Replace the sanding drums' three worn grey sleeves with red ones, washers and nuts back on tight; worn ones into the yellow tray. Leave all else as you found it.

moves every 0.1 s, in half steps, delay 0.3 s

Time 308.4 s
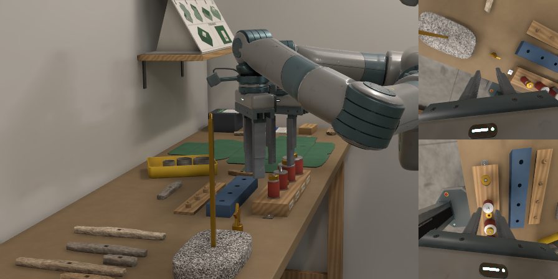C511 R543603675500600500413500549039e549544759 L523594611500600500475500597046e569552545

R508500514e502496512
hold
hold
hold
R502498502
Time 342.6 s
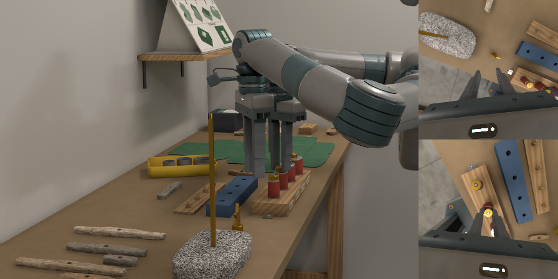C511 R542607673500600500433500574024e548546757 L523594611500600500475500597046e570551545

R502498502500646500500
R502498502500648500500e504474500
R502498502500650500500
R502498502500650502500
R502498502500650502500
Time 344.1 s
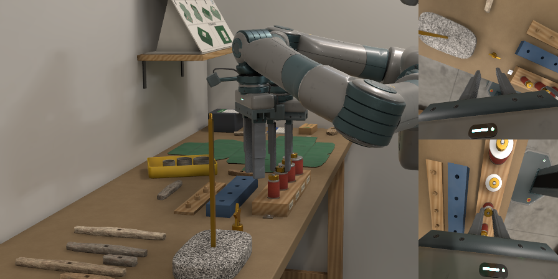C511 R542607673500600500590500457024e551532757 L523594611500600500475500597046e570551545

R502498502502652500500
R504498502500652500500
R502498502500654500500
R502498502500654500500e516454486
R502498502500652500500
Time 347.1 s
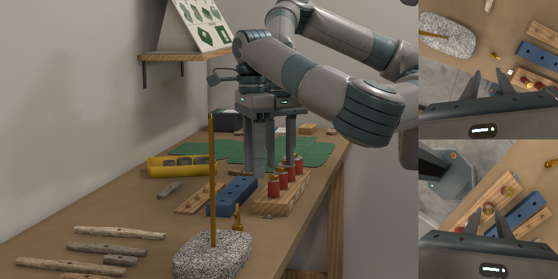C511 R542603673500600500406500465040e559511753 L523594611500600500475500597046e570551545

R531432599500486500526
R533452599500486500500
R529466591500486498509
R524476571502488498500
R518482553
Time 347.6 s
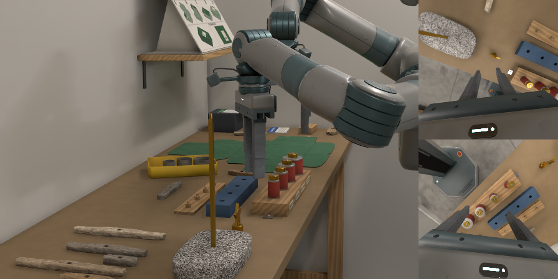C511 R545585683500600500408499461119e564502765 L523594611500600500475500597046e570551545

hold
R507494518
Re504496504
hold
hold
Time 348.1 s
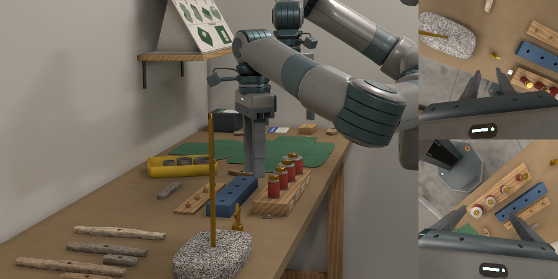C511 R549580696500600500411500454128e568500778 L523594611500600500475500597046e570551545

hold
hold
hold
hold
hold
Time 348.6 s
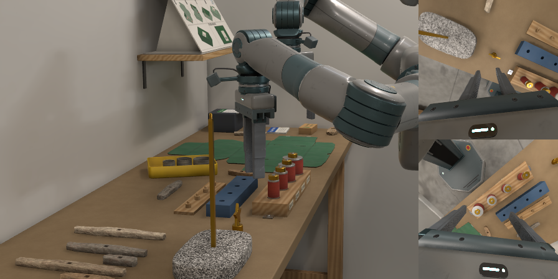C511 R549580697500600500411500454128e569499779 L523594611500600500475500597046e570551545

R504498500
hold
hold
hold
hold
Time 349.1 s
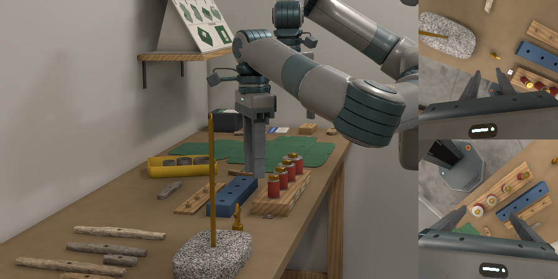C511 R550580697500600500411500454128e569499778 L523594611500600500475500597046e570551545

hold
hold
hold
hold
hold
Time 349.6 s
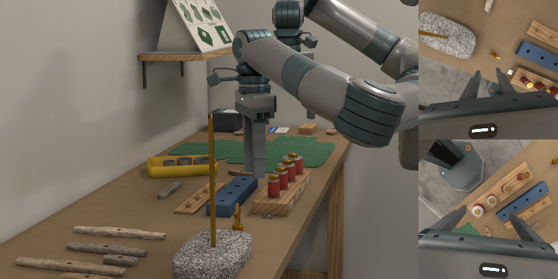C511 R550580697500600500411500454128e569499778 L523594611500600500475500597046e570551545

done
